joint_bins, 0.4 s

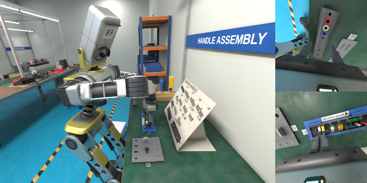R joints 99 3 -111 98 -83 69 -103, 354 52 60, -1 0 -100, -25 97 0, 8. L joints 103 136 -115 134 86 -82 -78, 151 411 43, 5 -23 -97, 97 23 0, 62. Torso joints 336. Base. Camera 466 -655 524, -25 90 -35, 97 25 -4

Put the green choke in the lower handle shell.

126 128 127 127 128 126 127 0 128 128 128 128 128 128 128 143 128 128 128 128
